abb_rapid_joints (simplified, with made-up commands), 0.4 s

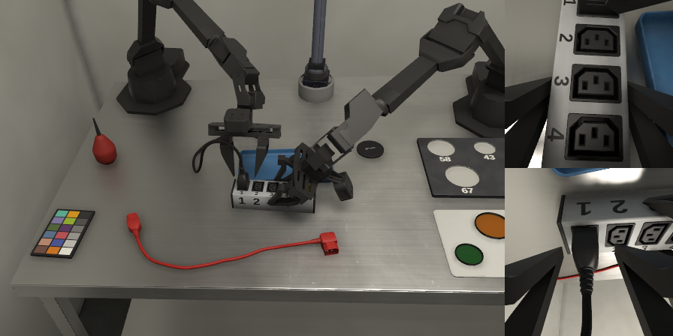R joints 52 25 89 -29 49 65, 440 -107 76, 49 3 -87, -6 100 0, 44. L joints 45 46 66 39 43 115, 449 -41 28, 5 -65 -76, -100 -6 -2, 50. Camera 1181 110 762, -73 -19 -66, -20 98 -6
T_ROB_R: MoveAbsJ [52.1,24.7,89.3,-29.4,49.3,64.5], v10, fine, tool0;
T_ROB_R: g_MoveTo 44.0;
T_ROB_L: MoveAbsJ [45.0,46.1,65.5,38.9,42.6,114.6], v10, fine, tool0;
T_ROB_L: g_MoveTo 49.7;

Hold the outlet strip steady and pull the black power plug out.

T_ROB_R: MoveAbsJ [50.9,25.6,89.3,-29.4,47.2,64.0], v40, fine, tool0;
T_ROB_R: g_MoveTo 17.3;
T_ROB_L: MoveAbsJ [44.9,46.2,65.3,38.8,42.8,114.8], v100, fine, tool0;
T_ROB_L: g_MoveTo 45.5;
